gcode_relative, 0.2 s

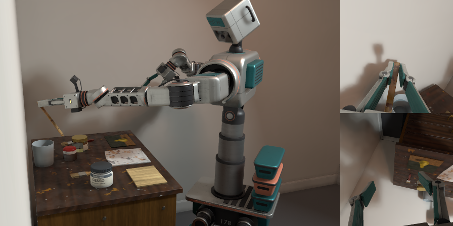R 524 35 1101, 55 38 -75, -80 50 -34, 106. L 667 727 1162, 96 21 -17, 20 -98 -8, 15. Camera -426 1910 1547, 38 -89 -26, -91 -40 2

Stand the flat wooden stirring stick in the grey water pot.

T1 G91 G1 X0.0 Y-0.1 Z0.0
T2 G91 G1 X14.0 Y-9.4 Z6.3 A1.2 B-2.0 C-1.2 S0.0
